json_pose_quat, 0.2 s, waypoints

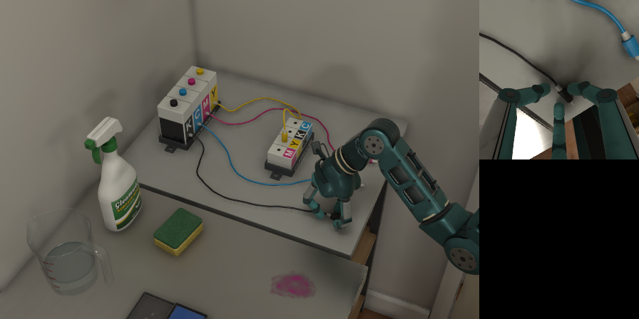R 414 126 871, 1 0 -100, -65 -76 -1, 31, tips 0 -24 152, 21 12 152, -20 12 152. Base. Camera -271 784 1960, 60 -38 -70, -55 -84 -2
{"arm": {"position": [0.414, 0.126, 0.871], "rotation": [0.003, -0.937, 0.349, -0.005], "gripper": 0.031, "thumb": [0.000, -0.024, 0.152], "index": [0.021, 0.012, 0.152], "middle": [-0.020, 0.012, 0.152]}, "base": [0.000, 0.000, 0.000]}

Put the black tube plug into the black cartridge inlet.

{"arm": {"position": [0.415, 0.127, 0.862], "rotation": [-0.001, -0.937, 0.350, 0.001]}}
